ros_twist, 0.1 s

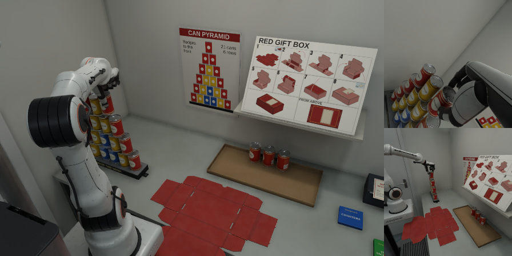R 500 319 402, 23 17 -96, 76 58 29, 29, tips 22 32 176, 22 101 177, 9 64 89, -14 60 80, -31 59 72. Base. Camera -332 -517 1011, 72 38 -58, 42 -90 -6

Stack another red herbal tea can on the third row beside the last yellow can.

twist: {linear: {x: 0.000, y: 0.000, z: 0.000}, angular: {x: 0.00, y: 0.00, z: 0.00}}
gripper: {position: 0.014}
thumb: {thumb_x: 0.000, thumb_y: 0.000, thumb_z: 0.000}
index: {index_x: 0.000, index_y: 0.000, index_z: 0.000}
middle: {middle_x: 0.000, middle_y: 0.000, middle_z: 0.000}
ring: {ring_x: 0.000, ring_y: 0.000, ring_z: 0.000}
little: {little_x: 0.000, little_y: 0.000, little_z: 0.000}
cmd_vel: {linear: {x: 0.000, y: 0.000}, angular: {z: 0.00}}
